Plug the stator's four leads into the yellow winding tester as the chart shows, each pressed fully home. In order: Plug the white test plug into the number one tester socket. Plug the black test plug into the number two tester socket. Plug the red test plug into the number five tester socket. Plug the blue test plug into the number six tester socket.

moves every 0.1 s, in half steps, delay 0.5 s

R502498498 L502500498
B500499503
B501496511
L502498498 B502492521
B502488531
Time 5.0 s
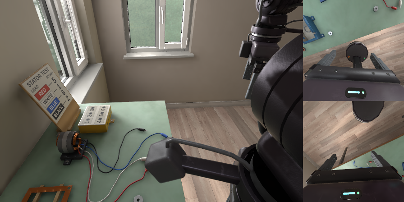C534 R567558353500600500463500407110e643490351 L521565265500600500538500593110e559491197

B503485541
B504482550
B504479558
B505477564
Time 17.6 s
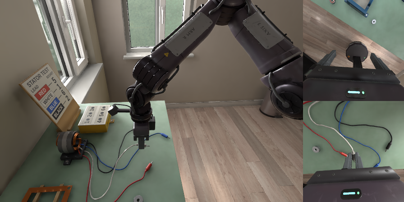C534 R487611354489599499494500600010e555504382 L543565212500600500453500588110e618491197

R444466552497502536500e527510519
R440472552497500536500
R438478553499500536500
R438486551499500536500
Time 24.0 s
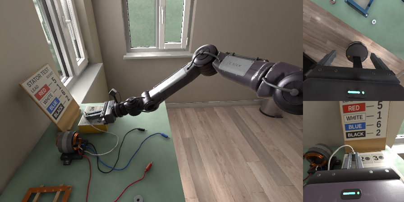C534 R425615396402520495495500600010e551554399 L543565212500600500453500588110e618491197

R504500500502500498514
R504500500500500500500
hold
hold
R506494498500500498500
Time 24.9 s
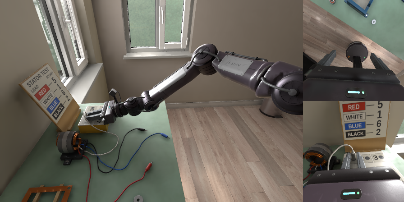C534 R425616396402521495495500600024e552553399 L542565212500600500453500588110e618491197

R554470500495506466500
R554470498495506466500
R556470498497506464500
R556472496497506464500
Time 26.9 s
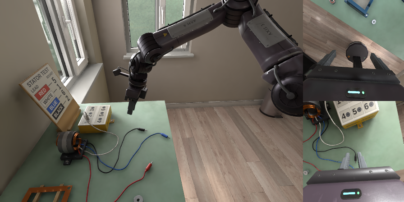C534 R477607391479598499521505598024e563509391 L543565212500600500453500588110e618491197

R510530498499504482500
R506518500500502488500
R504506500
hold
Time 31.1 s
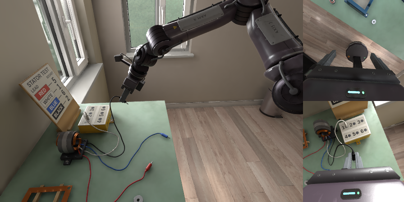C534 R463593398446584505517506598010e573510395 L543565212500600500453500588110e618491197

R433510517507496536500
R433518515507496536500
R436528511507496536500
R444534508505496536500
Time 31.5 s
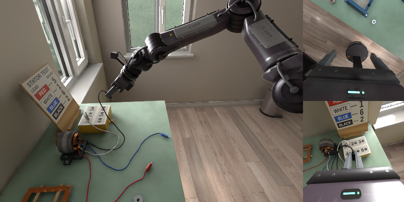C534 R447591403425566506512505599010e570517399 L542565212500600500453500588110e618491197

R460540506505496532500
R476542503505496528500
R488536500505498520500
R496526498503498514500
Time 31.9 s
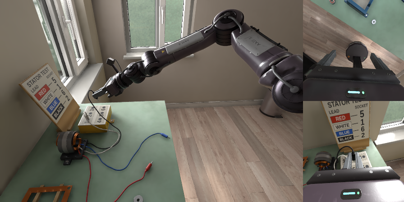C534 R432596406410544506508503600010e562530401 L542565212500600500453500588110e618491197

R502516498
R504512498
R504506500
R504504500
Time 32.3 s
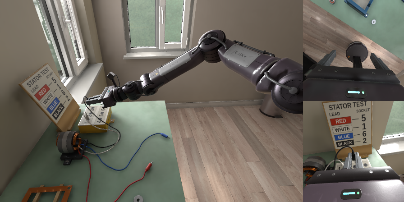C534 R425604407404526505505501600010e556541401 L542565212500600500453500588110e618491197

R502502500
R502500498
hold
hold
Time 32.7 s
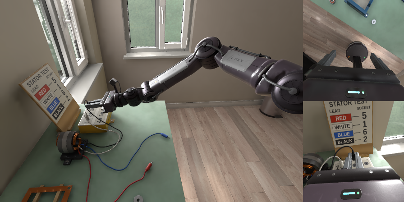C534 R424608407402521505505500600010e553547400 L542565212500600500453500588110e618491197

hold
R504500500
R502504498
R502506498
R502504498
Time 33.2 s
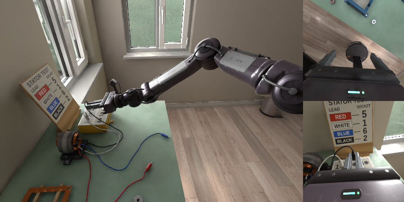C534 R424609407402522505505500600010e553548400 L542565212500600500453500588110e618491197

R502506500502500502500
R504506500
R504508500
R504508498
R504508498
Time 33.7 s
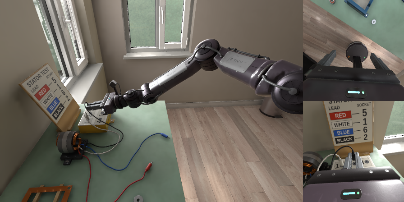C534 R424610407402522504505500600010e553549400 L542565212500600500453500588110e618491197

R502508500
R504510500
R504510500500500498500
R504514500500500496500
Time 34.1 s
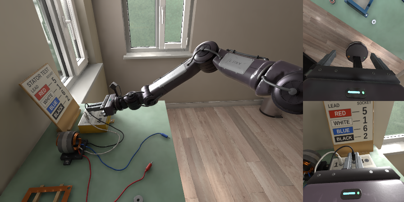C534 R424612407402521505505500600010e552551400 L542565212500600500453500588110e618491197

R504514498
R504514498500500496500
R504518498500500494500
R504522500
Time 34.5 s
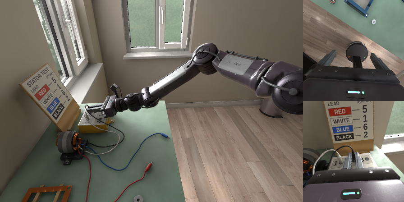C534 R424614407402520504505500600010e552552400 L543565212500600500453500588110e618491197

R504528500500500492500
R506532500
R506536498500500490500
R506542498500500488500
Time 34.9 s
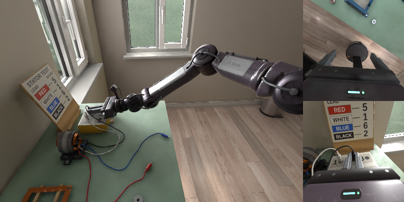C534 R424615407402521505505500600010e551554399 L543565212500600500453500588110e618491197

R506546498
R506548500499500486500
hold
R506546500
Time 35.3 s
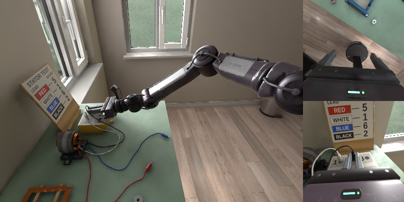C534 R424615407402520505505500600010e551554399 L543565211500600500453500588110e618491197

R506542500500500488500
R504536498
R504532498
R504526500500498490500
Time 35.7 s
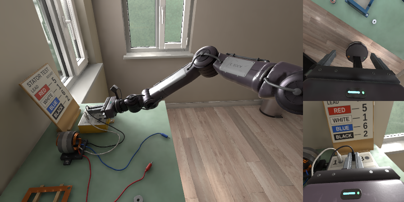C534 R424615407402520505505500600010e551555399 L543565211500600500453500588110e618491197

R504520500500498494500
R504516500500500494500
R504510500500500494500
R504504500500500496500
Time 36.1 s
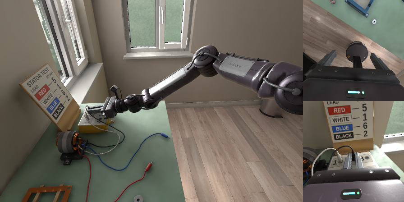C534 R424615407402520505505500600010e551555399 L543565211500600500453500588110e618491197

hold
hold
R504502498500500498510
R504500498500500498514
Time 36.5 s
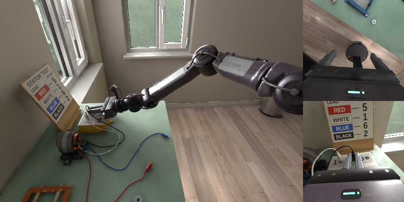C534 R424615407402521505505500600010e551554399 L543565212500600500453500588110e618491197

hold
hold
hold
R506494500
R522490497504496494500
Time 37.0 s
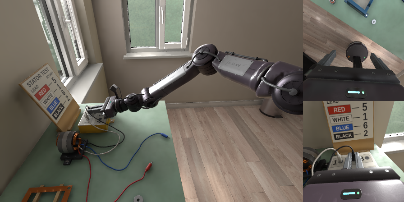C534 R424615407402521504505500600010e552553399 L542565212500600500453500588110e618491197

R540484494509492486500
R554474492511488480500
R561470486513484473500
R563468475515484473500
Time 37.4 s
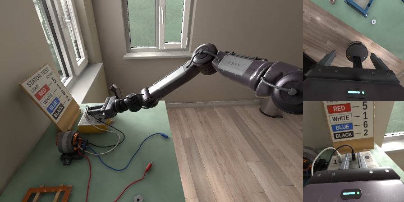C534 R424615407403522504505500600024e552553399 L542565212500600500453500588110e618491197

R561468468515484473500
R558472462513484471500
R558476458513482471500
R556480452515482471500e515432469
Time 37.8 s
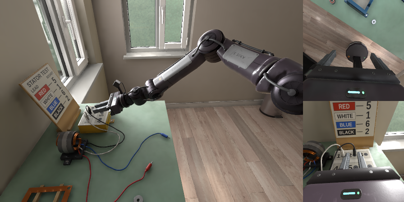C534 R435611405407537499495492600024e558536401 L543565212500600500453500588110e618491197

R554482450515484471500
R554486448513484471500
R552488446513484473500
R550492444515484473500
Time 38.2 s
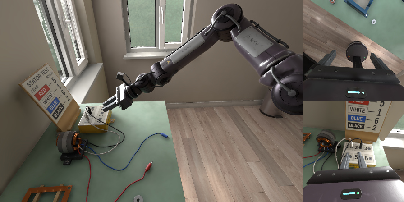C534 R446606398416553494483484597024e563522399 L542565212500600500453500588110e618491197

R550496444515484473500e501470472
R550500444513484471500e504488488
R548502442513484471500e500500500
R548504442515484473500e490506502
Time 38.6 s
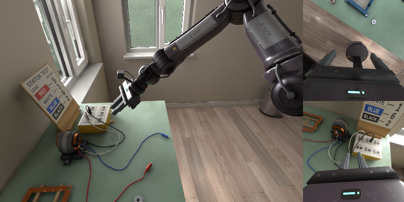C534 R458602387430571491467479592024e567508392 L542565212500600500453500588110e618491197

R548508442515484473500e480510503
R546512442513484471500e468510497
R546514442513484471500e457500480
R544518442515484471500e451498472
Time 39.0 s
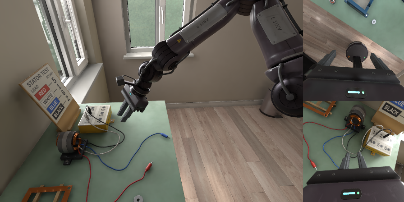C534 R469602375448585492451478584024e569500386 L542565212500600500453500588110e618491197

R544522442515484473500e443510476
R542528444513484473500e439510468
R540532448513484473500e432504451
R534540453515484473500e426514451
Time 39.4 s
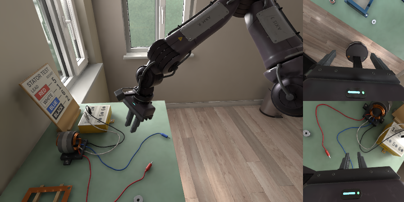C534 R479605362468595496437481575024e566502386 L542565212500600500453500588110e618491197

R530544457513484473500e426524451
R525546467511486476500e434530453
R517542479509488482500e444532460
R512534490507492486500e457528470
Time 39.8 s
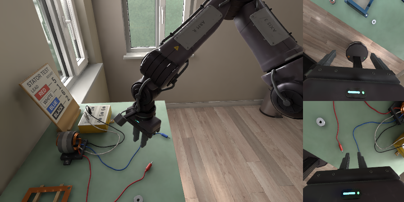C534 R488611349488599505424488564024e555502380 L542565212500600500453500588110e618491197

R506524498506494490500e469522477
R504510500
hold
R502498498
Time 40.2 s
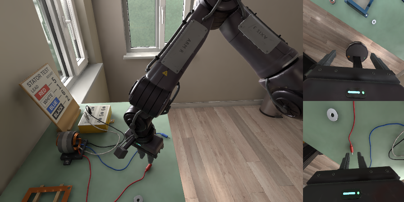C534 R494621341506599515416497554024e540506369 L542565212500600500453500588110e618491197

hold
R502500500
R502508500
R502518502500502502500
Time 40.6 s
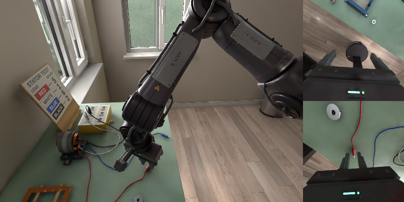C534 R494625340512598518414501551024e534511365 L542565212500600500453500588110e618491197

R502520502
R502518500
R502514498
R502508500
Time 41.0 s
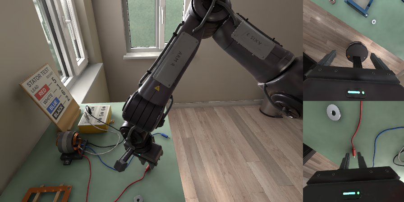C534 R494626340512598518414501551024e534511365 L542565212500600500453500588110e618491197

R502502500
hold
R504498500500500502476
hold
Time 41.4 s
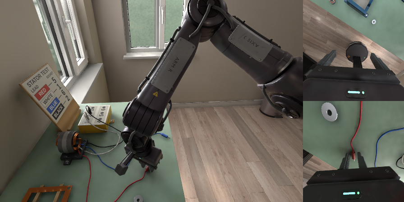C534 R494631340511598518415500552024e532513365 L542565212500600500453500588110e618491197

hold
hold
hold
hold
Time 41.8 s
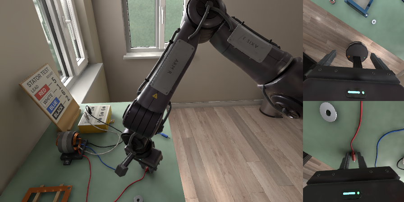C534 R494631340511598518415500552024e532514365 L542565212500600500453500588110e618491197

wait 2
R502478500494504506500
R500456504491508514500
R498440512487510521500
R495430518485512523500
R489428524485514525500
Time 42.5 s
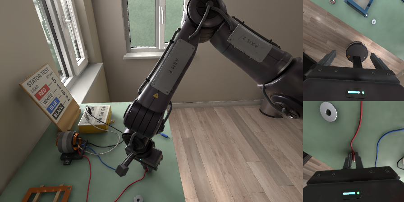C534 R494631340510598518415500552010e532514365 L542565212500600500453500588110e618491197

R485430533485514527500e578494559
R480434541483514527500e584494553
R474438549483514527500
R472446557483514529500
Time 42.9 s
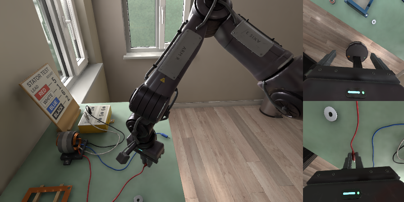C534 R494623342502599511418495556010e540512375 L542565212500600500453500588110e618491197

R470452561483514529500
R467460563483514529500
R463466566483514529500
R461470566483516529500
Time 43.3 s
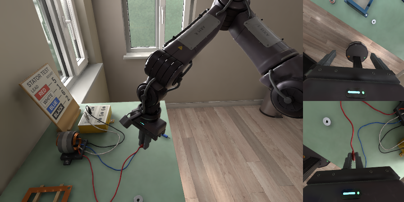C534 R490608349483598499426488566010e559511390 L542565212500600500453500588110e618491197

R459474566483514529500
R457480568483514529500
R457484566481514529500
R455488564481514529500
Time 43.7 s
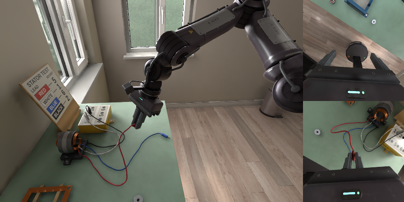C534 R482598362461592489437483576010e577512397 L543565212500600500453500588110e618491197

R451492564483514527500
R448496562483516529500e486532513
R446500558483516529500e479536513
R444506556483514529500e471548515
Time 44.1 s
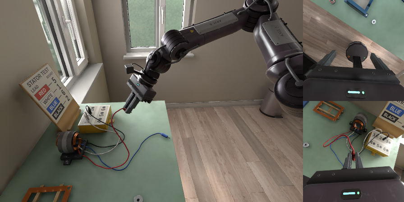C534 R472593378441579482450481584010e586516401 L542565212500600500453500588110e618491197

R442512552483514529500e465558515
R442522544483516529500
R441532536481516529500
R451540524483514527500
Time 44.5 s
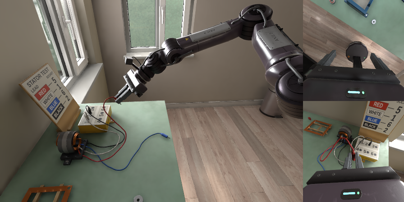C534 R461592392424562480463485592010e586523404 L542565212500600500453500588110e618491197

R464542509487512523500
R482536501491508516500
R494528498492506512500
R500518500
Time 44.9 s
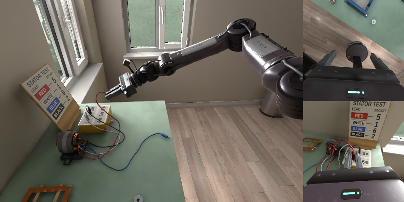C534 R447595404411541482476491597010e579535407 L542565212500600500453500588110e618491197

R502514500
R504510500
R504504498
R502502498
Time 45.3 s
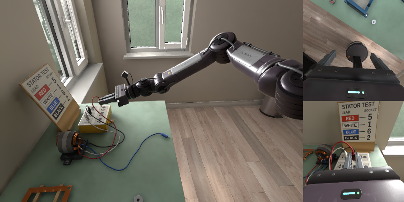C534 R438605408404523487486499599010e566546406 L542565212500600500453500588110e618491197

hold
hold
hold
R504498498
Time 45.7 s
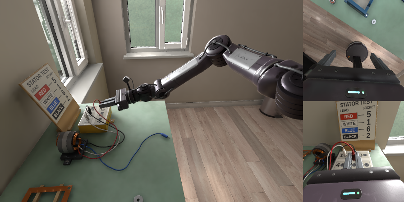C534 R438608408403521487487500599010e564547405 L542565212500600500453500588110e618491197

R504502498
R502506498
R502506498
R502506500
R502506500
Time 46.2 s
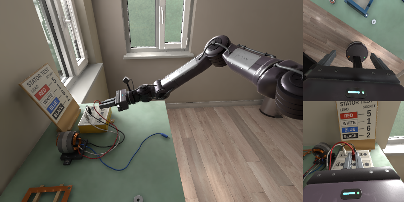C534 R438609407403521487487500599010e564547405 L542565212500600500453500588110e618491197

R504508498
R504508498
R502508500
R502508500
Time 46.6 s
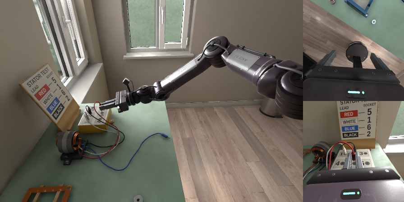C534 R438611407403521487487500599010e563548405 L542565212500600500453500588110e618491197

R502510500
R504510500
R504512498500500498500
R502514498500500496500
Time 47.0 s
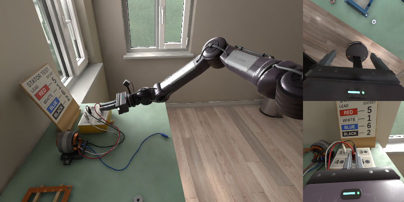C534 R438613407403521487487500599010e562548404 L542565212500600500453500588110e618491197

R504514498500500496500
R504518500500500494500
R504522500
R504528500
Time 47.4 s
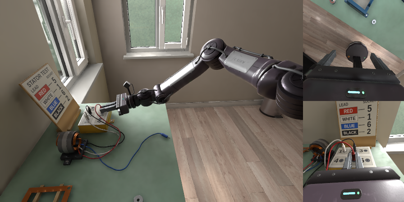C534 R438615407403521487487500599010e560550404 L543565212500600500453500588110e618491197

R504532500502500492500
R504538500502500490500
R504542500502500488500
R504546500
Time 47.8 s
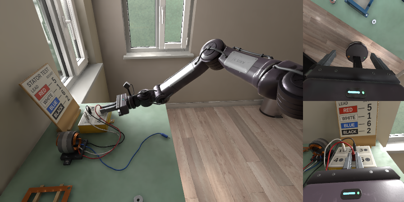C534 R438615407403521487487501599010e559550403 L543565212500600500453500588110e618491197

R504550500
hold
R496506504500500498500
hold
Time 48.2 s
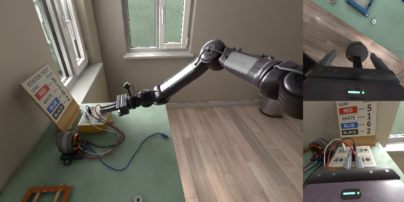C534 R438615407403520488488500599010e558551403 L543565211500600500453500588110e618491197

hold
hold
hold
hold
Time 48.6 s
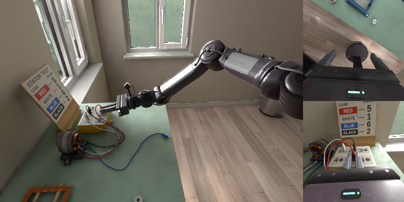C534 R438615407403519488488500599010e558551403 L543565211500600500453500588110e618491197

R496504504500502500510
R496504504500502500514
hold
hold
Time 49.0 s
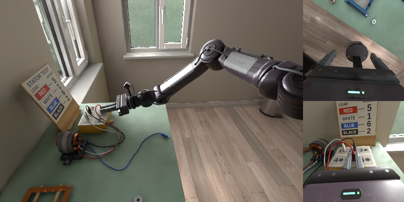C534 R438615407403520487487501599010e559550403 L543565212500600500453500588110e618491197

R498500500
R508494500
R524486501500504492500
R538484502495508482500
R550478502493510476500
R556474500491510472500
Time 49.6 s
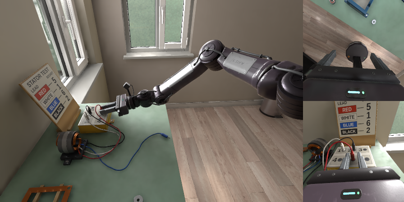C534 R437616408403520488488501599024e558551403 L542565212500600500453500588110e618491197

R560470496491512470500
R562470492491512468500
R562470488491512468500
R561474484491512468500
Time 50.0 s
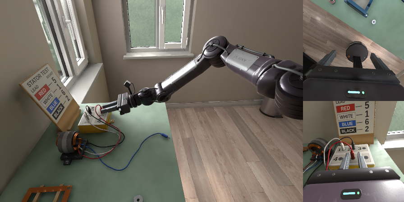C534 R442614409405529491492504600024e568544406 L543565212500600500453500588110e618491197

R561480482491512466500
R561482480491512466500e526476493
R563486475491512468500
R563490471491512468500
